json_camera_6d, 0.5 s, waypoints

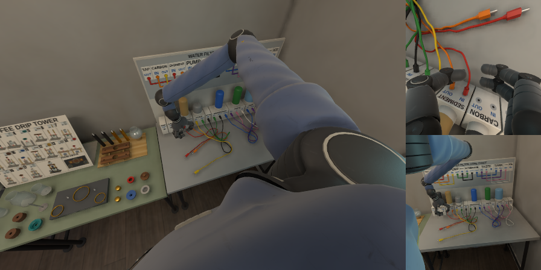R -125 -18 1027, 21 44 88, -82 56 -8, 26, tips 0 -25 158, 15 24 160, -15 24 160. Base. Head -34 52. Camera 900, 0 -62 -79
{"arm": {"position": [-0.125, -0.018, 1.027], "rotation": [0.527, 0.704, -0.476, -0.824, 0.560, -0.083], "gripper": 0.026, "thumb": [0.000, -0.025, 0.158], "index": [0.015, 0.024, 0.160], "middle": [-0.015, 0.024, 0.160]}, "base": [0.000, 0.000, 0.000], "head": [-0.601, 0.901]}

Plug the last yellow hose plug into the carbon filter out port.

{"arm": {"position": [-0.085, 0.069, 0.959], "rotation": [0.932, 0.310, -0.188, -0.361, 0.836, -0.414], "gripper": 0.026, "thumb": [0.000, -0.025, 0.158], "index": [0.015, 0.024, 0.160], "middle": [-0.015, 0.024, 0.160]}, "base": [0.000, 0.000, 0.000], "head": [-0.601, 0.901]}
